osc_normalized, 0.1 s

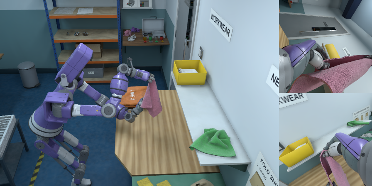R 674 12 1282, 62 54 -56, 71 -69 12, 0, tips 12 44 125, 22 52 126, 4 54 128, -13 47 121. L 671 60 1066, 73 -26 64, -25 -96 -11, 15, tips 15 -32 124, 21 -63 125, 4 -61 125, -13 -61 122. Base. Camera 519 -1460 2141, 4 83 -56, 100 -4 1

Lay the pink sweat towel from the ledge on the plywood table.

[0.000, 0.000, 0.000, 0.000, 0.000, 0.000, 1.00, 0.000, 0.000, 0.000, 0.000, 0.000, 0.000, 0.000, 0.000, 0.000, 0.000, 0.000, 0.000, 0.000, 0.000, 0.000, 0.000, 0.000, 0.000, 0.84, 0.000, -0.007, 0.000, 0.000, 0.007, 0.000, 0.000, 0.009, 0.000, 0.000, 0.009, 0.000, 0.000, 0.000, 0.000]
